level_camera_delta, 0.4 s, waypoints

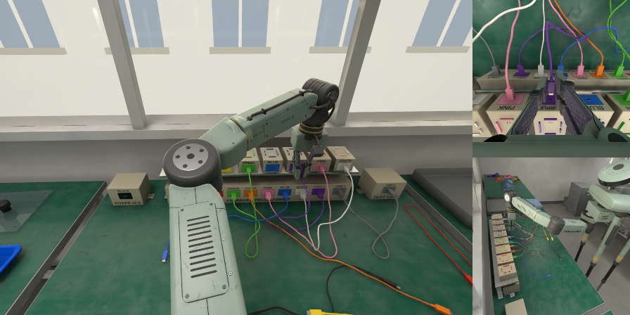R 201 406 554, -1 100 7, -100 -1 -4, 12. Base. Camera 567, 0 54 84, 100 0 0

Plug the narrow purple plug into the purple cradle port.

R499501513500499500488
